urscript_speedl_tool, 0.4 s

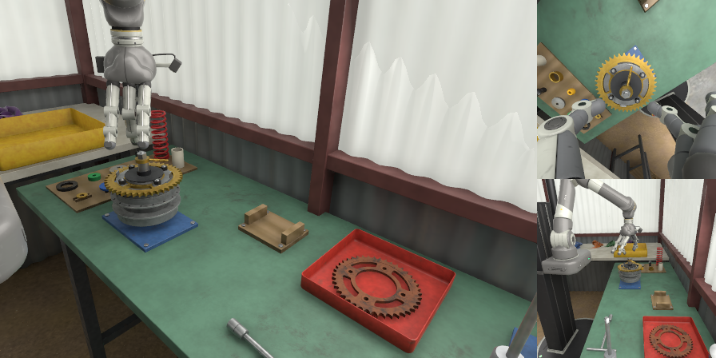R -279 254 754, 0 100 0, 16 0 -99, 71, tips 0 -47 172, 30 124 157, 0 46 176, -30 124 158. Base. Camera 1243, 2 44 90, 100 -5 0

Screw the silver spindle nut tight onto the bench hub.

speedl(in_tool([0.000, 0.002, -0.189, 0.00, 0.00, 0.00]), a=5)
rq_move(122)
set_thumb([0.000, -0.005, 0.002])
set_index([0.000, 0.000, 0.000])
set_middle([0.000, 0.000, -0.002])
set_ring([0.000, 0.000, 0.000])
set_base([0.000, 0.000, 0.000])
